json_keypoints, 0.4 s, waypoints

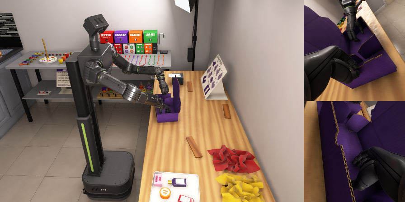R 528 -39 15, 7 -4 -100, 61 79 1, 42, tips 11 14 104, 17 68 105, 3 70 105, -10 71 102, -23 72 92. L 510 197 71, 7 -12 -99, -35 93 -14, 2, tips 11 -34 102, 16 -47 104, 3 -50 105, -10 -54 102, -27 -50 91. Base. Camera 567 -1559 1037, -7 86 -51, 100 7 -3
{"right": {"points": [519.1, -34.4, 134.4, 508.6, -63.7, 14.3, 546.6, -14.3, 15.2], "thumb": [10.9, 14.4, 103.7], "index": [17.4, 68.3, 104.9], "middle": [3.4, 70.3, 105.4], "ring": [-10.1, 71.1, 102.1], "little": [-22.7, 72.4, 92.2]}, "left": {"points": [501.9, 211.3, 189.4, 506.0, 206.8, 69.0, 513.7, 186.2, 72.1], "thumb": [11.4, -33.8, 102.3], "index": [15.9, -47.0, 104.0], "middle": [3.3, -50.0, 105.1], "ring": [-10.4, -54.2, 101.6], "little": [-26.9, -50.4, 91.5]}, "base": [0.0, 0.0, 0.000]}

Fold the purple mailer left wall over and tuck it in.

{"right": {"points": [518.2, -38.1, 124.9, 506.0, -69.5, 4.8, 547.6, -15.6, 5.8], "thumb": [12.6, 9.4, 104.7], "index": [17.7, 69.4, 105.2], "middle": [3.4, 70.3, 105.3], "ring": [-10.1, 71.3, 102.2], "little": [-22.6, 72.4, 92.2]}, "left": {"points": [504.0, 210.3, 168.8, 504.8, 208.7, 48.0, 514.8, 182.0, 51.8], "thumb": [12.5, -30.2, 104.2], "index": [17.8, -52.7, 105.1], "middle": [3.3, -49.5, 105.1], "ring": [-10.4, -53.3, 101.7], "little": [-23.5, -49.3, 91.9]}, "base": [0.1, 0.0, 0.000]}
